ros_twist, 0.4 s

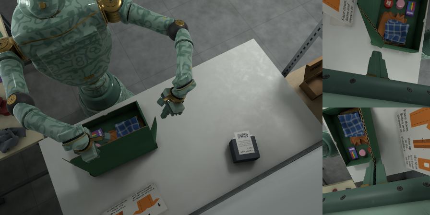R 595 -78 1204, 0 8 -100, 100 -5 -1, 2. L 562 228 1110, 8 -49 -87, -99 5 -12, 0. Base. Camera 938 78 2210, -35 13 -93, 46 89 -5

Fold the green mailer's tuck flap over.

right_twist: {linear: {x: -0.015, y: 0.001, z: 0.000}, angular: {x: 0.00, y: -0.30, z: 0.01}}
right_gripper: {position: 0.004}
left_twist: {linear: {x: 0.000, y: 0.000, z: 0.000}, angular: {x: 0.00, y: 0.00, z: 0.00}}
left_gripper: {position: 0.000}
cmd_vel: {linear: {x: 0.000, y: 0.000}, angular: {z: 0.000}}
